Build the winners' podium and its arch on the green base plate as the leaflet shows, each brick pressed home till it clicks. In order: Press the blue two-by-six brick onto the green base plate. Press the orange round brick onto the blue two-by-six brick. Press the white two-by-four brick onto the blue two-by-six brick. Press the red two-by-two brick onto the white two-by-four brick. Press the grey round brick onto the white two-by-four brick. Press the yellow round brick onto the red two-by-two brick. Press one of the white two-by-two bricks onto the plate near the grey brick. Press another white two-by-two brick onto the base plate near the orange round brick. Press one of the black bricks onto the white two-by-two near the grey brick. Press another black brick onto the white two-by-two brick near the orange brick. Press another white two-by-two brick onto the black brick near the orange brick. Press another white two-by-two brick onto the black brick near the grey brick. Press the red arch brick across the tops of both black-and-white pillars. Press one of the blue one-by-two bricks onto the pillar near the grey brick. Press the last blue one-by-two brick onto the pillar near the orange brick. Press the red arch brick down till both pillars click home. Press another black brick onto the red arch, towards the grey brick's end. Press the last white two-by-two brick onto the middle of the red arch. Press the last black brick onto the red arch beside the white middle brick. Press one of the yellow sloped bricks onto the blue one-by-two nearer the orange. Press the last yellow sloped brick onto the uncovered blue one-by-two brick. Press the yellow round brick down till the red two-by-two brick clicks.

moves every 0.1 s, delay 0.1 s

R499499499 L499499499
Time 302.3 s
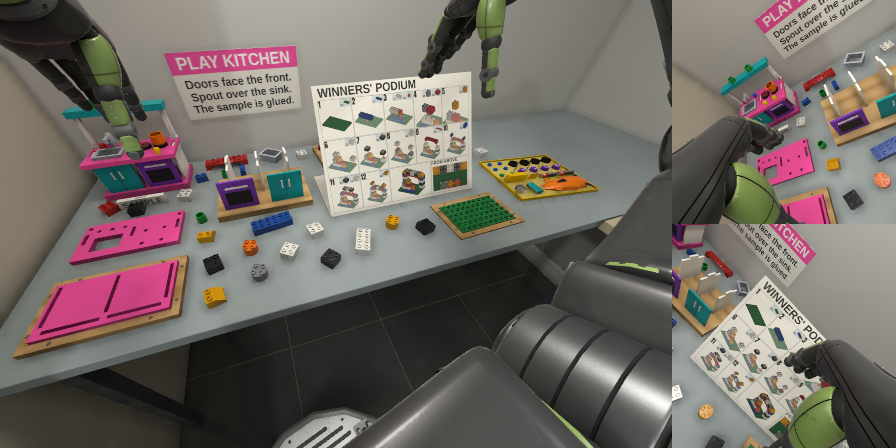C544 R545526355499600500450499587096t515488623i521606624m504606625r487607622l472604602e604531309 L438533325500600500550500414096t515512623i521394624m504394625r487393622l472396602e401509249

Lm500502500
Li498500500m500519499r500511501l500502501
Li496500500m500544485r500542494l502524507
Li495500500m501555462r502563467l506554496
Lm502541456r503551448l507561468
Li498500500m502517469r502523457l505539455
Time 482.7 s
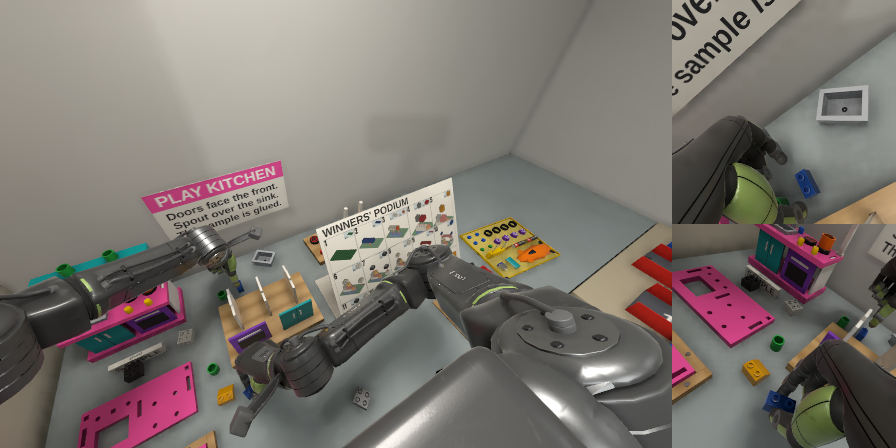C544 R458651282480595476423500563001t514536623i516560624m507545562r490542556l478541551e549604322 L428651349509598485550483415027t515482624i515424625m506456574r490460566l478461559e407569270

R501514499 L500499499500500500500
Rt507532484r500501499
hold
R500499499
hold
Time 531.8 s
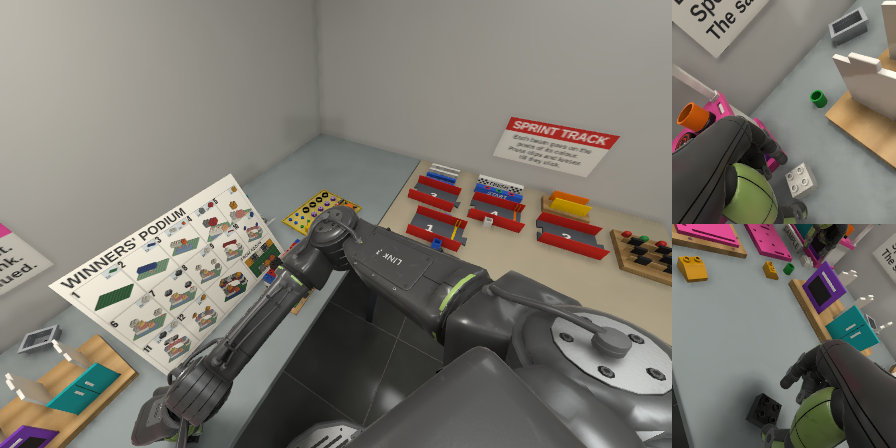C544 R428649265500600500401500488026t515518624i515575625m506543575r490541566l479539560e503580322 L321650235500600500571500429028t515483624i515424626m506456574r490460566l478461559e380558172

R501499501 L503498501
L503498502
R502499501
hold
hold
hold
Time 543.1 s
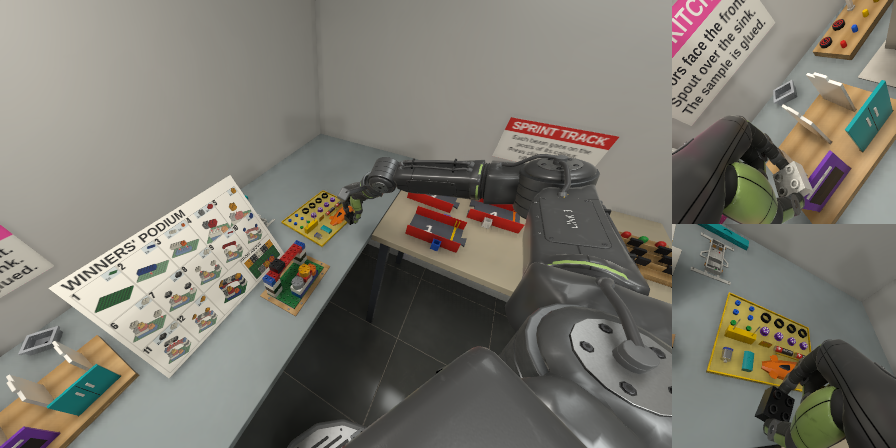C544 R511628391500600500448500585015t515525624i515564625m506545563r490543556l478542551e585559329 L360630254500600500561500421014t516474624i515434625m507456563r490459556l478459551e390575159

R500499499500501500500 L544508518500503500500m500499500r500498499
L535512514500503500500
L522516509
L512515504
L505507500500501499500
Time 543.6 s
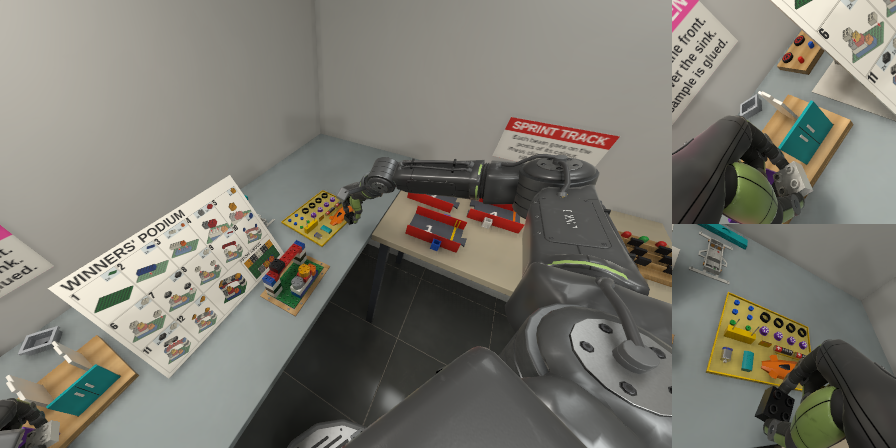C544 R511628391500600500448500586015t515525624i515564625m506545563r490543556l478542551e585559329 L378637262500600500557500418015t516474624i515434625m507455563r490457556l478458551e385575165

L501501499
hold
hold
B500497503
B500490510
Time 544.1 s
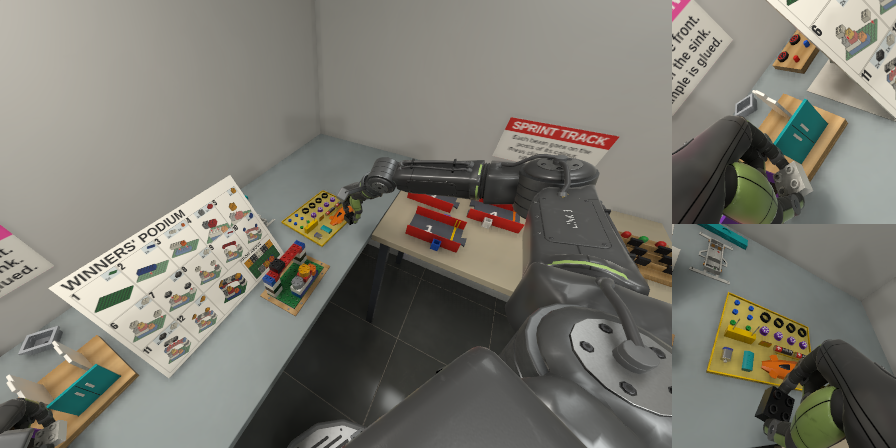C544 R511628391500600500448500586015t515525624i515564625m506545563r490543556l478542551e585559329 L378638262500600500556499417015t516474624i515434625m507455563r490457556l478458551e386577166

B500480522
B501469533
B502459543
L504497501500500501500 B502451551
B503445558
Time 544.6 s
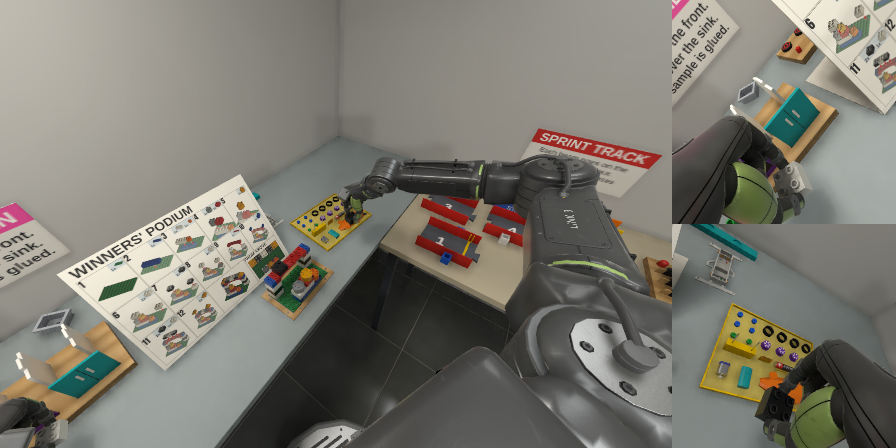C544 R512628391500600500448500586015t515525624i515564625m506545563r490543556l478542551e586559327 L379638262501600500556499417015t516474624i515434625m507455563r490457556l478458551e383577168

L500499500 B503442562
B504440564
B504440564
B503442562
Rt506539484 B503447557
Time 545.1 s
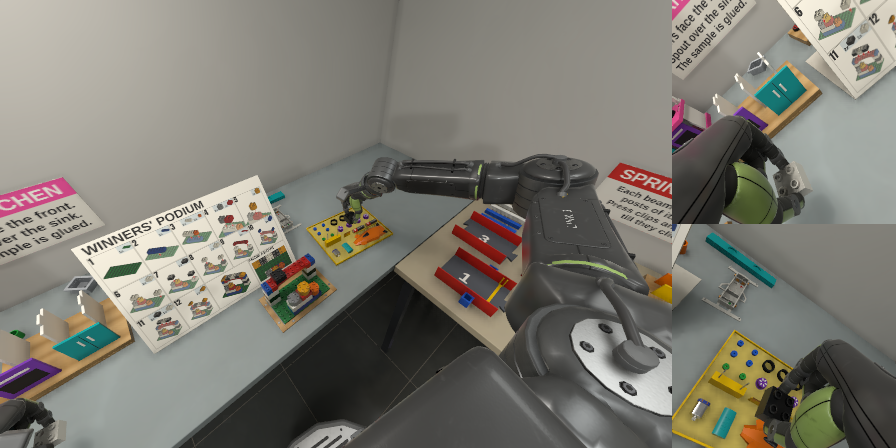C544 R511628391500600500448500586015t515525624i515564625m506545563r490543556l478542551e585559326 L378638262500600500556500417015t516474624i515434625m507455563r490457556l478458551e381577167

B503453550
B502460542
B501469533
B500480522
B500491511
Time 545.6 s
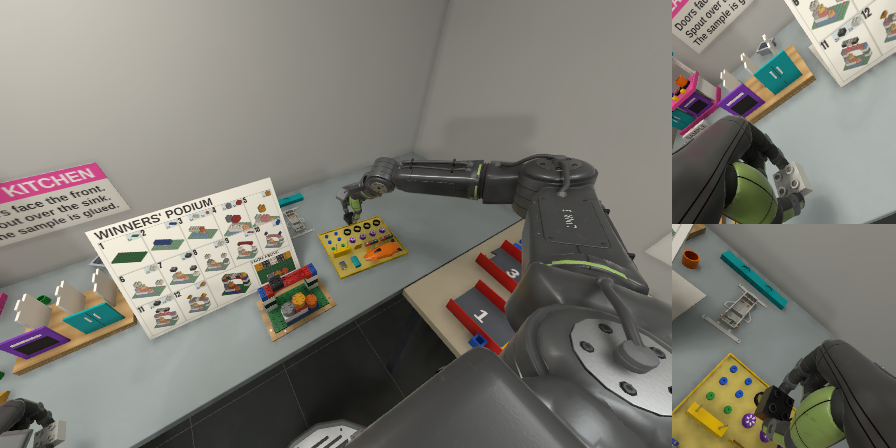C544 R510628390500600499448500586015t517525624i515564625m506545563r490543556l478542551e584559327 L377638261500600499556500417015t516474624i515434625m507455563r490457556l478458551e383577165

hold
hold
Lt503463484
hold
hold
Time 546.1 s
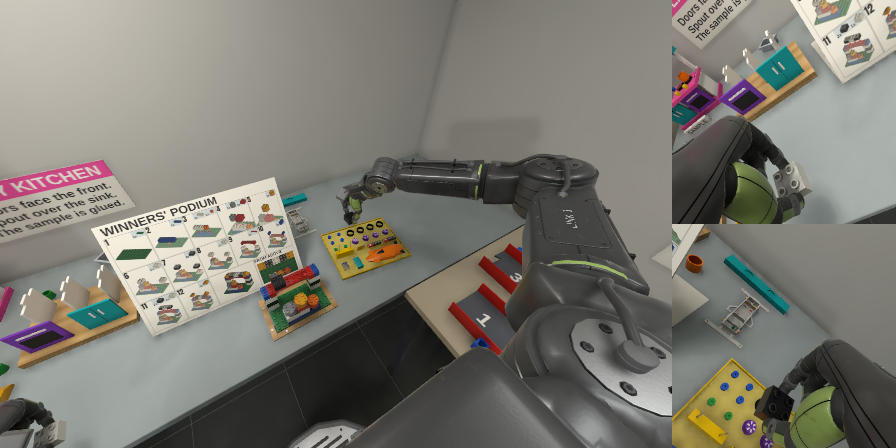C544 R511627391500600500448500586015t517525624i515564625m506545563r490543556l478542551e586559329 L378638262500600500556500417015t515474624i515434625m507455563r490457556l478458551e386577166

hold
hold
hold
L506489504
Rt503539484 L515480511
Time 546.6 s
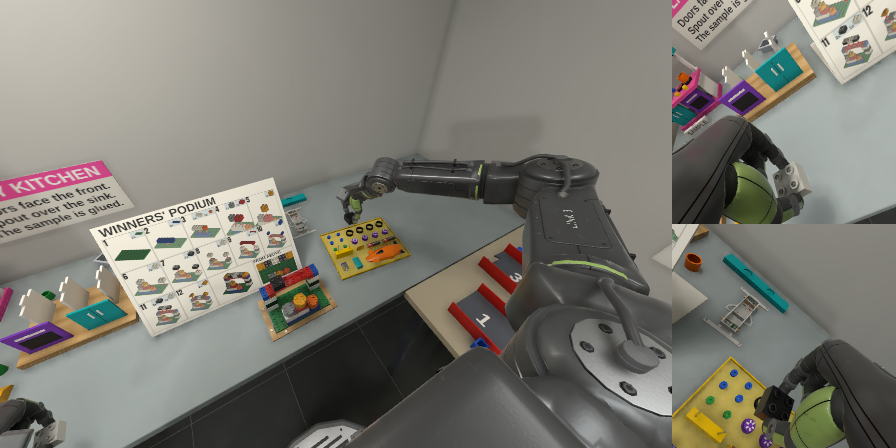C544 R511628391500600500448500586015t517525624i515564625m506545563r490543556l478542551e585559329 L378637262500600499556500417015t515474624i515434625m507455563r490457556l478458551e386577166

L526482522500501500500e503536523
L536488530
L541493535500501500500
L541496536500501500500
L542497536500501500500
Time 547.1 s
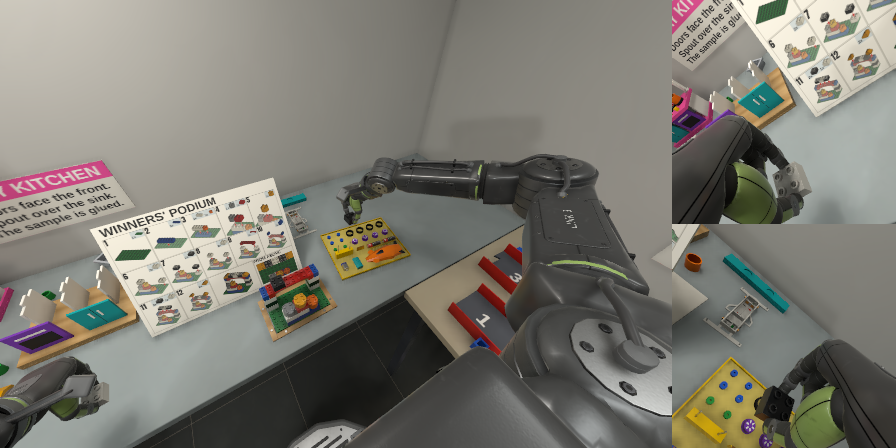C544 R511628391500600500448500586015t516525624i515564625m506545563r490543556l478542551e585559329 L395631277500600500555499417015t515474624i515434625m507455563r490457556l478458551e388596181

L542498535
L541499535501501500500
L541499534
L541499534500501500500
L541499534
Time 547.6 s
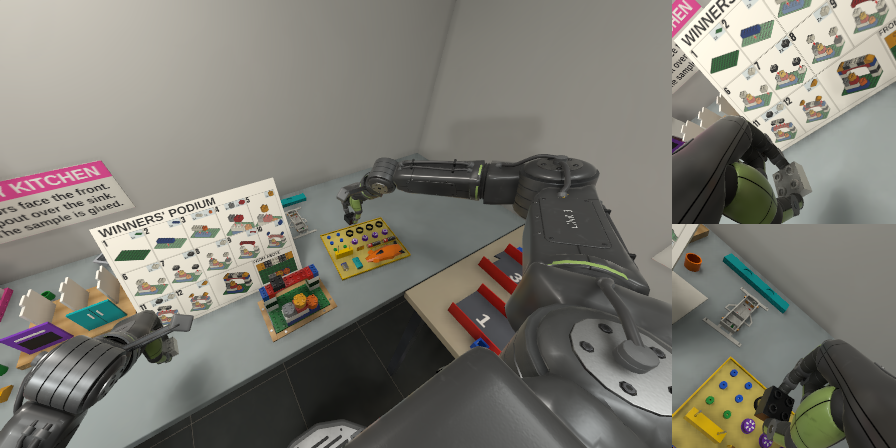C544 R511628390500600500448500586015t516525624i515564625m506545563r490543556l478542551e585559329 L418631296500600500554500416015t515474624i515434625m507455563r490457556l478458551e398613211

L540499534
L540499534501501500500
L540498534e527499543
L540498534e528496542
L540499534500501500500e531494539
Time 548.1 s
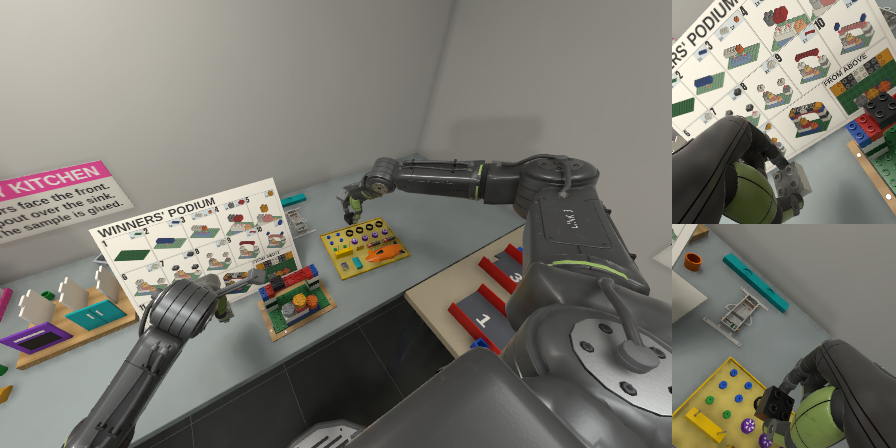C544 R511628390500600500448500586015t516525624i515564625m506545563r490543556l478542551e585559328 L440630316500600500553500415015t515474624i515434625m507455563r490457556l478458551e413616237

L540499534e532492536
L540499534501501500500e531488534
L540499534e524480535
L538500533e516472536
L534504529e513470533
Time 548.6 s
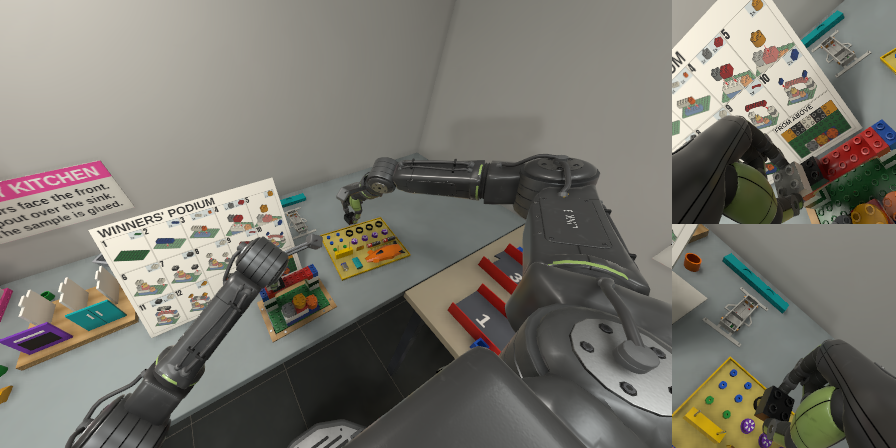C544 R511628390500600500448500586015t516525624i515564625m506545563r490543556l478542551e585559328 L462631336500600500552500415015t515474624i515434625m507455563r490457556l478458551e428610257

L522511518e507479521
L510515508e501489509
L502511501e499496502
hold
hold
